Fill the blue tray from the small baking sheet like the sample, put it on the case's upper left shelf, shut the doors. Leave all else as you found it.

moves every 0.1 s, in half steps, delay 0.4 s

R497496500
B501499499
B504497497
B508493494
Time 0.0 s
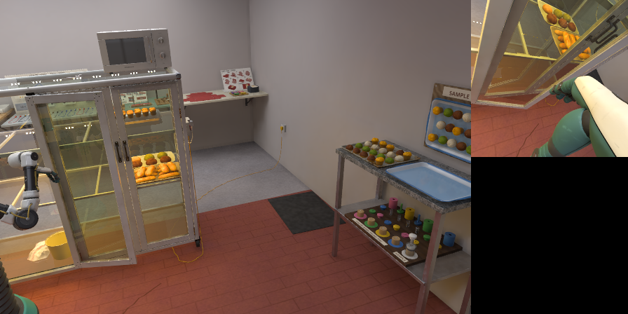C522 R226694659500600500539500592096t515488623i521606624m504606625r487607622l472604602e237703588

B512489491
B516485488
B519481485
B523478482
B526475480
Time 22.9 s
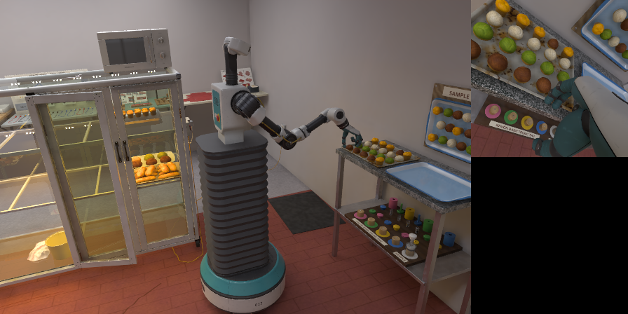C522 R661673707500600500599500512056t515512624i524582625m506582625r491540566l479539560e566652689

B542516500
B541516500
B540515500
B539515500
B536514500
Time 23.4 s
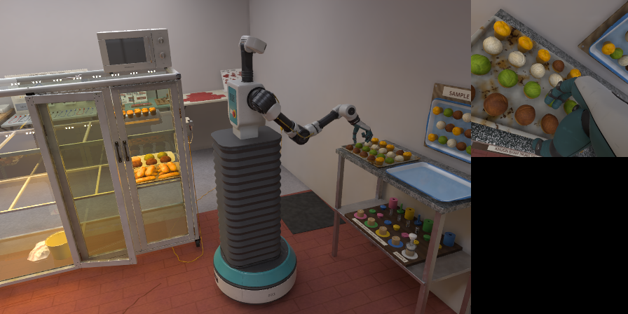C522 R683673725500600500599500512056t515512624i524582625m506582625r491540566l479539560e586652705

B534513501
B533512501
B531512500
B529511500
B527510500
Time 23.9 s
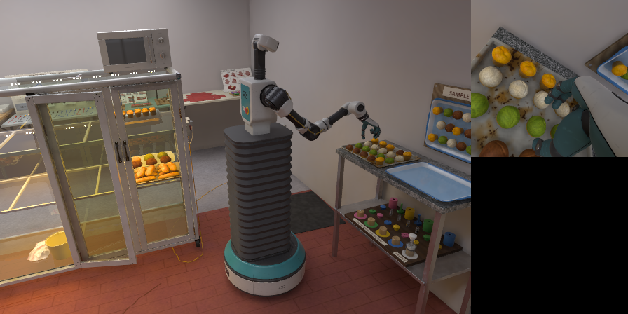C522 R699674738500600500599500512056t515512624i524582625m506582625r491540566l479539560e603652719

B525509500
B523509500
B522508500
B519507500
B516506500
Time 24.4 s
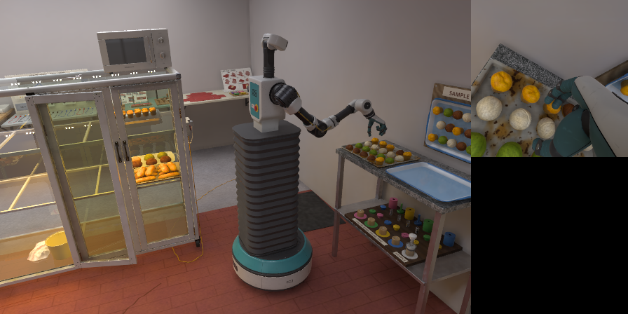C522 R712673748500600500599500513056t515512624i524582625m506582625r491540566l479539560e615652729

B514506500
B512505500
B509504500
B507502500
B505501500
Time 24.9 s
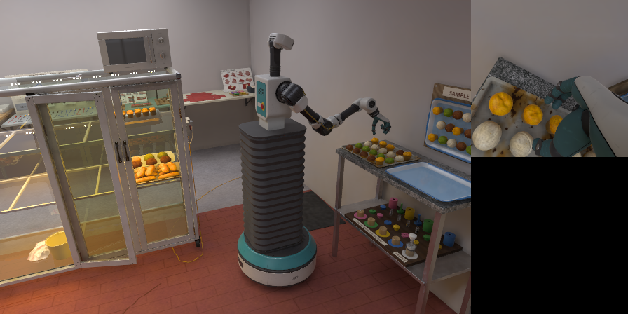C522 R720673755500600500599500513056t515512624i524582625m506582625r491540566l479539560e623652736

hold
hold
hold
hold
hold
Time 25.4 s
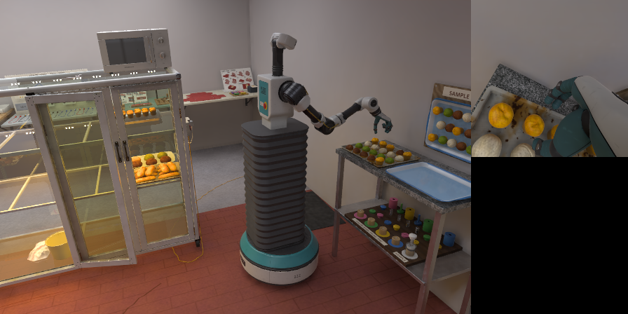C522 R723673758500600500599500513056t515512624i524582625m506582625r491540566l479539560e626652738

hold
hold
hold
R498496501500502500500
R497500500500510500500
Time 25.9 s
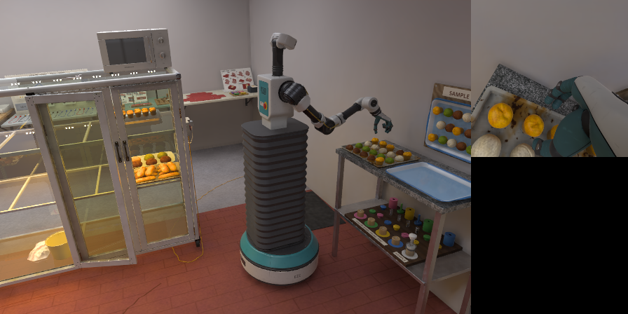C522 R723673758500600500599500513056t515512624i524582625m506582625r491540566l479539560e626652738

R500504500500520500500
R502508499500530500500
R505510497500536500500
R504510495499540498500
R504510495499540498500
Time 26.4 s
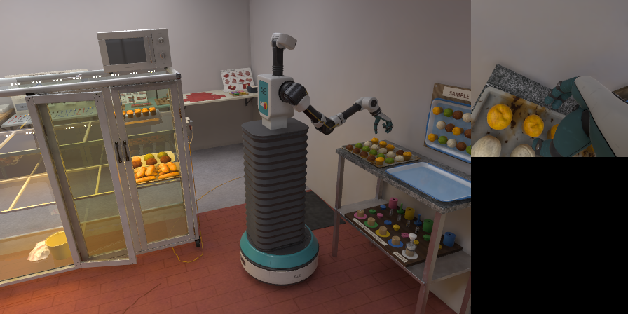C522 R723674758500600500600500506056t515512624i524582625m506582625r491540566l479539560e626651739

R505510497500540500500
R507512495500538500500
R509514491500534500500
R510516490500528500500
R506510491500516500500
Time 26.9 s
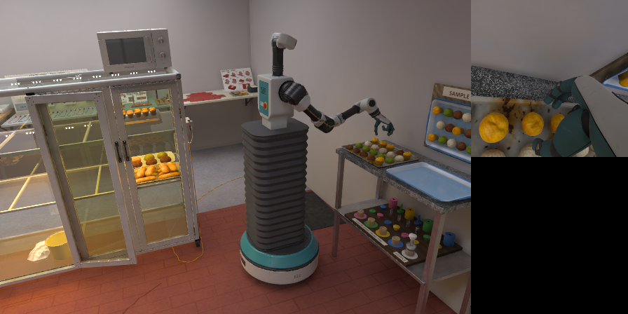C522 R725677756500600500596500473056t515512624i524582625m506582625r491540566l479539560e627649742

hold
hold
hold
hold
R497526502t500504500i500498500m500499500
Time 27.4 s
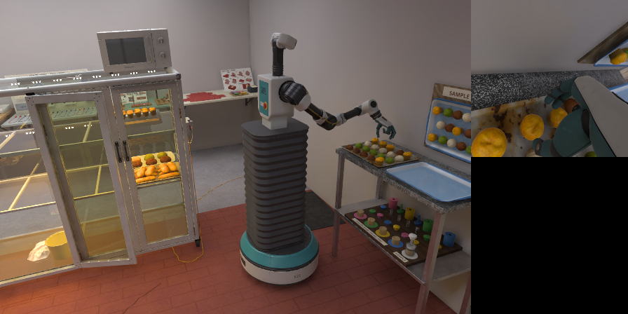C522 R727681754500600500589500455056t515512624i524582625m506582625r491540566l479539560e629646742

R497552502t500508500i500496500m500497500r499500498l500500498
R496564501t500501500i500499500m500499500r499500500l500499500
R498548501
R496528501t500496500l500500501
hold
hold
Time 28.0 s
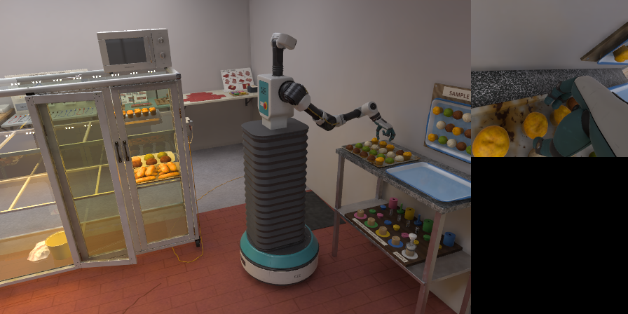C522 R727689755500600500589500455049t515517624i524580625m506581625r490540565l479539559e629648741

hold
hold
Rt500505500i500495500m500495500
R498496501
Rt500505500i500495500m500495500
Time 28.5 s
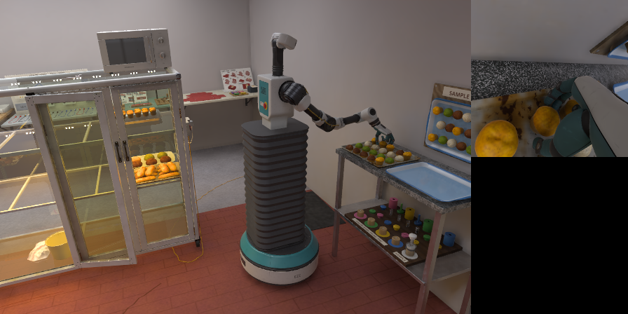C522 R727693755500600500589500455053t515513624i524581625m506581625r490540566l479539560e628648741

Rt500504500i500495500m500496500
Rt500504500i500495500m500496500
Rt500499500i500498500m500496500
Rt500501500m501500500
Rt500506499i500498499m500499499r500501499l500500499
R498480501t500508499i500497500r500500497l501500497
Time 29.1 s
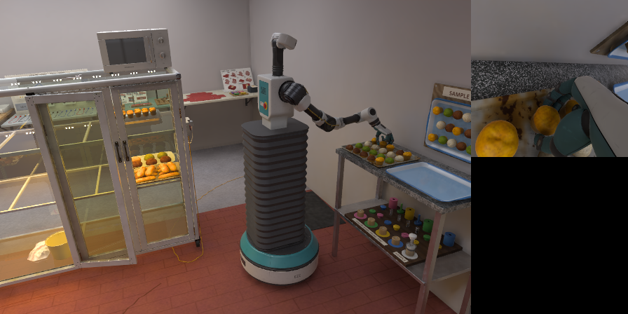C522 R727693755500600500589500455041t515518625i524573626m506574625r490540566l479539560e628648741

R498448501m500498500
R501422487t501505499i499496499r500500497l501500497
R505416462i499495499m500497500r500500497
R512432430500498500500t501505499m500497499l500500498
R519462403500494500500r500501498l500501498
R522488386500492500500
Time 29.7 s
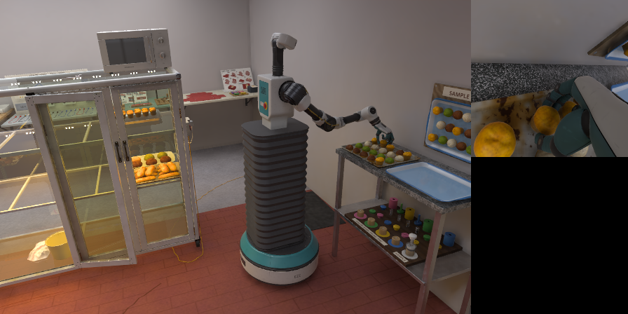C522 R727687755500600500589500455039t515520624i524573626m506574625r490540564l479539557e629647741

R523498381500494500500
R524496385500494500500i500497500r500501499
R524496385499494498500
R522494386499494498500
R522496383500494500500
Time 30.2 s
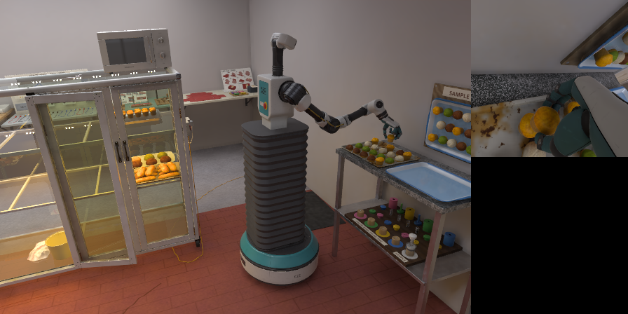C522 R732677733500600500591500458037t515520624i523572625m507572625r490541560l479540554e633650727

R522496383500494500500
R523496381499494498500
R522496383499492498500
R522496386500492500500
R521504392500494500500
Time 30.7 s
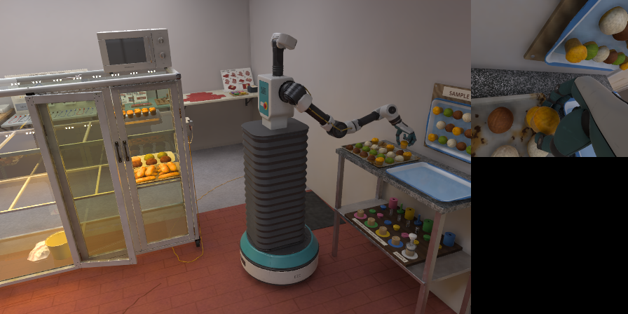C522 R739677701500600500593500464036t515520624i524571626m507572625r490541560l479540554e638649707

R517518404
R511522433
R504512468
R500498493
hold
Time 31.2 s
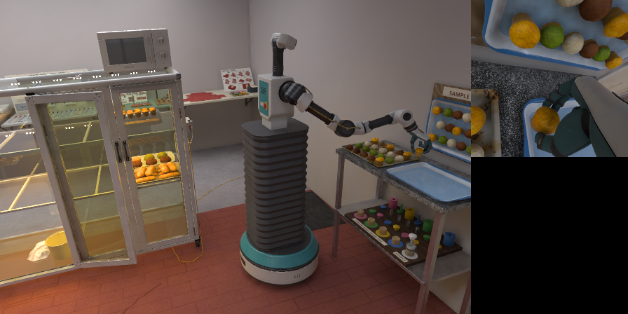C522 R745679675500600500595501469036t515521624i524571626m507572625r490541560l479540554e643641691

hold
hold
hold
R497524502
R497550502
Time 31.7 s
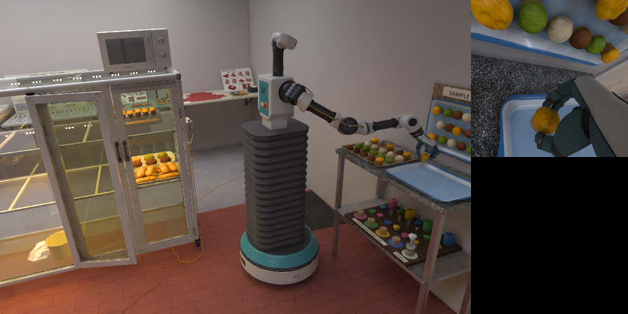C522 R746681668500600500595500469036t515521624i524571626m507572625r490541560l479540554e644639690

R495560503
R497546502
R495526503
hold
hold
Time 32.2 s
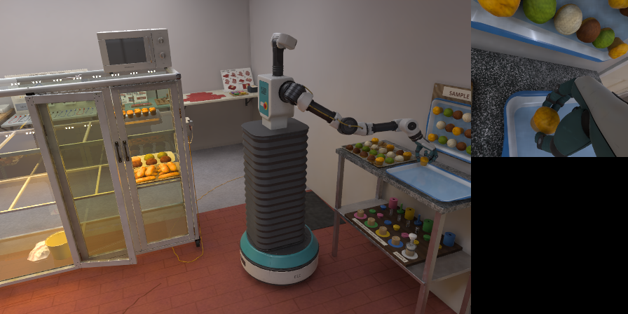C522 R746690668500600500595500469036t515521624i524571626m507572625r490541560l479540554e644639691

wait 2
Rt500502500i500498500
R498494501t500499500i500500501m500500501
R497492500t500498500i500502500m500502500
R496484501t500496500i500505500m500505500
R496458501t500491500i500511499m500509500r500500502l500500501
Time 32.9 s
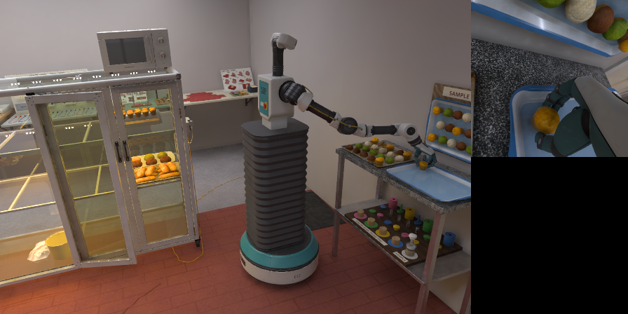C522 R746693669500600500595500469036t515521624i524571626m507572624r490541560l479540554e644639692

R495434506499498498500r500499503l500500502
R491428521499492498500t500496500m500505500r500498503
R486440542500482500500i500501500r500499503l500500502
R482464564501472502500
R478484582501464502500r500500502l500500502
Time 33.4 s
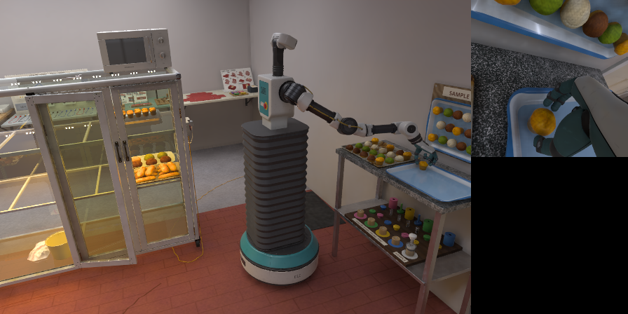C522 R746687669500600500595500469053t515512624i524581626m507580625r490541561l478540555e643640691

R475496592500460500500r500500502
R474496595500458500500
R474496595500458500500l500499501
R476496593500460500500l501499502
R476498593500460500500l501499501
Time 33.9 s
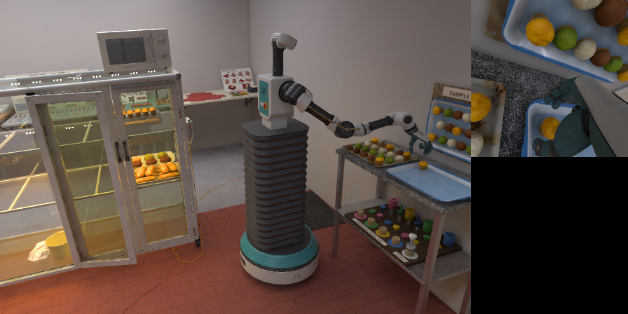C522 R742679685500600500600500493056t515512624i524582625m507582625r490540565l478540558e639646692

R477496592501460502500
R475496592501458502500
R476494591500460500500
R475496592500460500500
R476496593502460499500
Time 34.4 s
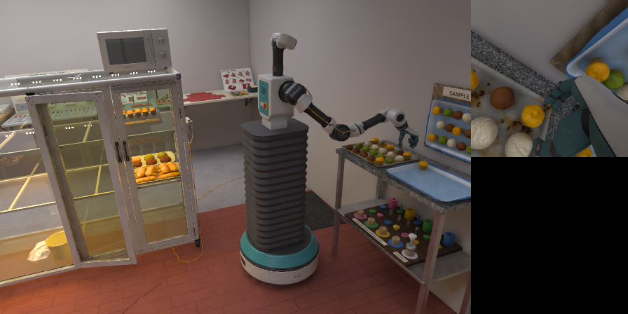C522 R736680708500600499596500528056t515512624i524582625m507582625r490540566l479539559e636651699

R476496593502460499500
R476496593500458500500
R475496592500458500500
R476496591500460500500
R476496593501460502500
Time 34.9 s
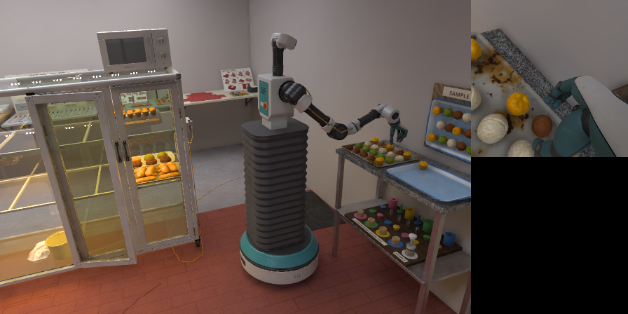C522 R731679731501600500580499560056t515512624i524582625m507582625r490540566l479539559e636651709

R476496593500460500500
R478496580500460500500
R480498571500462500500
R479502574500474500500
R478506580
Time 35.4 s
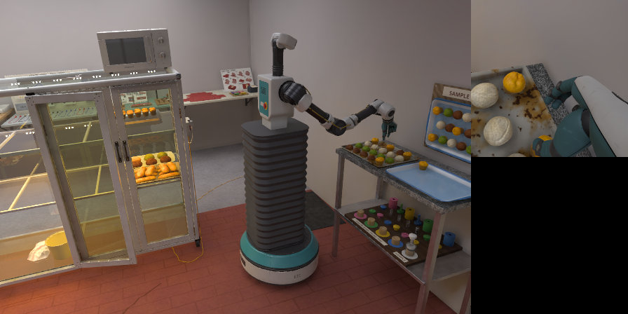C522 R725679754500600500554500584056t515512624i524582625m507582625r490540566l479539559e638647722

R483504556
R491498526
hold
hold
hold
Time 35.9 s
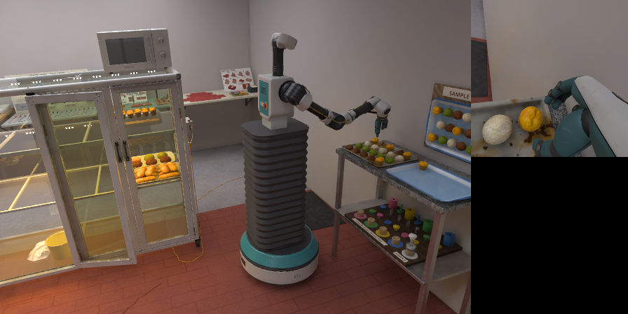C522 R721681772500600500537500593056t515512624i524582625m507582625r490540566l479539559e638643732

hold
R497526502t500501501
R497554502i500499500m500499501
R497566502t500501500m500499500
R500550500i500499500
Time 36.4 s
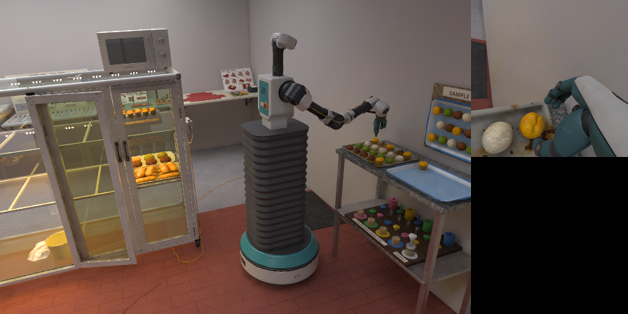C522 R721681772500600500538500593056t515512624i524582625m507582625r490540566l479539559e638643732

R498528501
R497508500500500500500
R497496502
hold
hold
